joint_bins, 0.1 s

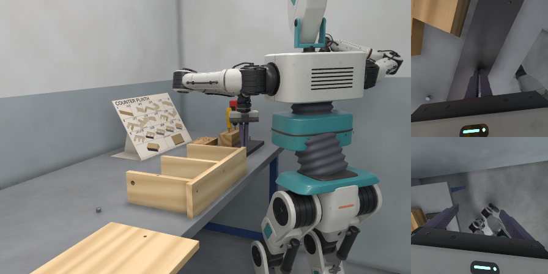R joints 102 65 -74 118 -72 111 -62, 359 -290 246, 0 0 -100, -87 -49 0, 124. L joints 89 38 -102 120 -97 80 -112, 365 128 36, 0 0 -100, -26 -97 0, 6. Torso joints 313. Base. Camera -1020 762 420, 93 -30 -21, -31 -95 -3

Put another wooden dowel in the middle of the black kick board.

128 128 128 128 128 128 128 246 129 129 128 128 129 128 128 40 128 128 128 128
